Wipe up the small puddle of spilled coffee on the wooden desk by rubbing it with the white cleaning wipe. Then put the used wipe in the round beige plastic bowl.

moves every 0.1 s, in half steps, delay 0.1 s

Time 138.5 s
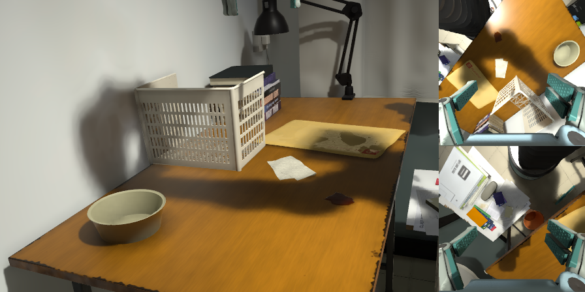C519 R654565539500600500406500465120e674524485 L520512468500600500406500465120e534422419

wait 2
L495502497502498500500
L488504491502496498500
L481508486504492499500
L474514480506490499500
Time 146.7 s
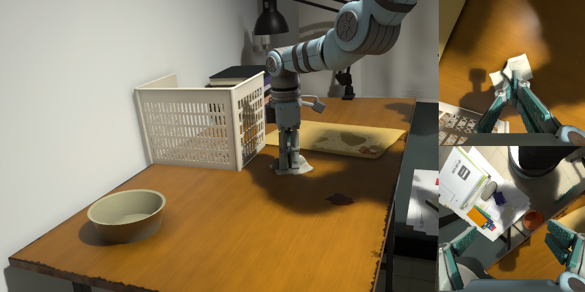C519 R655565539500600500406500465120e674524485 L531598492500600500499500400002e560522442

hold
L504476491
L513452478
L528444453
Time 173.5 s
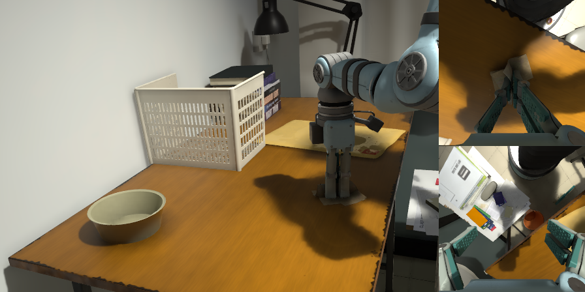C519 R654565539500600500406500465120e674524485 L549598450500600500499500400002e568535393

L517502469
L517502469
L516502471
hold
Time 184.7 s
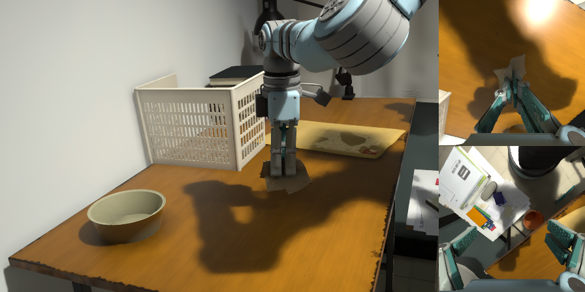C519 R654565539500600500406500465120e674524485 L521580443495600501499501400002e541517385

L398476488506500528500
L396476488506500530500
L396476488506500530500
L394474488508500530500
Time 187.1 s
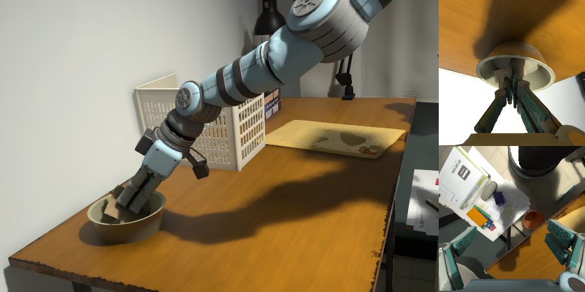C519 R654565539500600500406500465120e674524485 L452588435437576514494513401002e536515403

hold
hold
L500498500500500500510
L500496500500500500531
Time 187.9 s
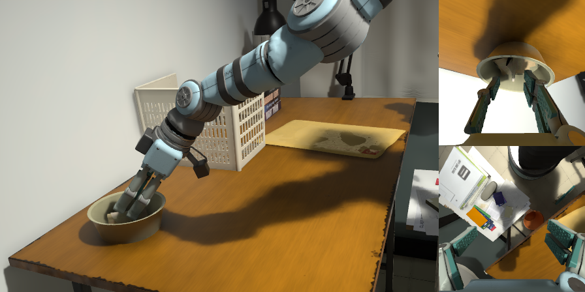C519 R654565539500600500406500465120e674524485 L452586436437577513495513401049e536515403

L511442496
L513430495502500500525
L515422495
L513424497500502498519
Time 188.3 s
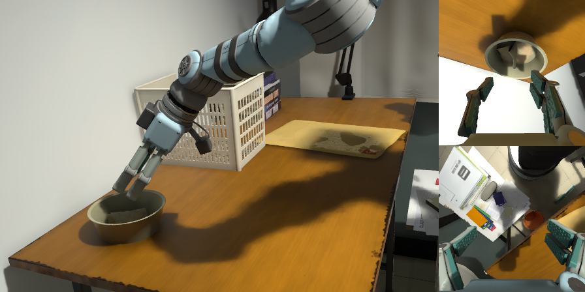C519 R654565539500600500406500465120e674524485 L455574434437576513495513401079e534510391

L510436500
L506456501
L502478500
hold
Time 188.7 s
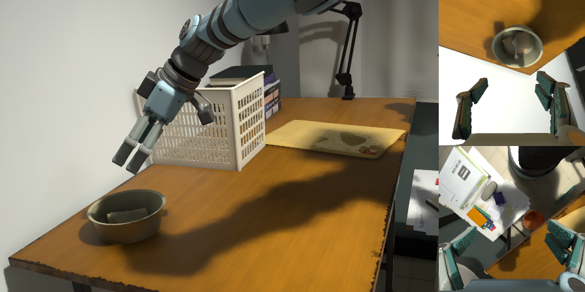C519 R654565539500600500406500465120e674524485 L457563434437577514495513401090e529498382

hold
hold
hold
hold
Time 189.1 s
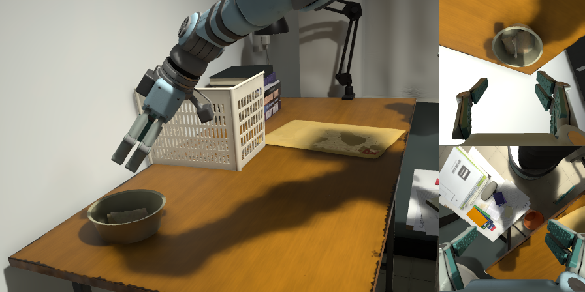C519 R654565539500600500406500465120e674524485 L457562434438577514494513401090e528497382

hold
hold
hold
hold
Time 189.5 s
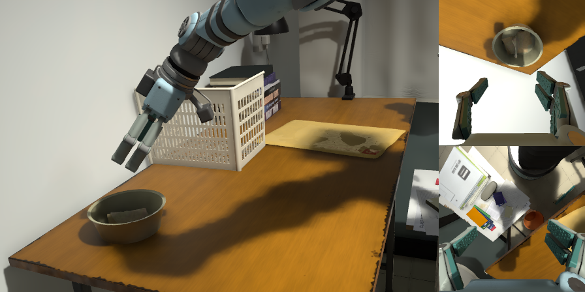C519 R654565539500600500406500465120e674524485 L457562434438577514494513401090e528497382

hold
hold
hold
hold
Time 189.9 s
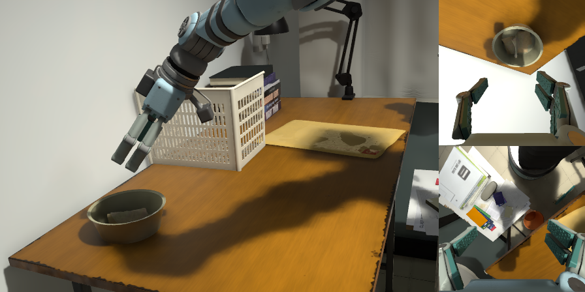C519 R654565539500600500406500465120e674524485 L457562434438577514494513401090e528497382

hold
hold
hold
hold
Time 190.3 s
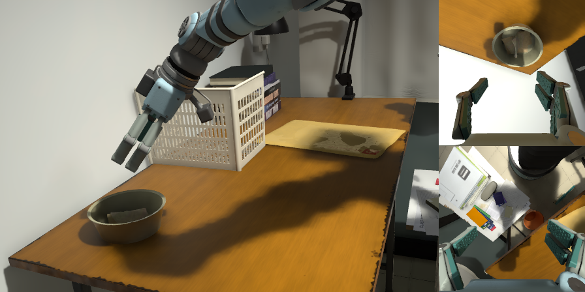C519 R654565539500600500406500465120e674524485 L457562434438577514494513401090e528497382

done
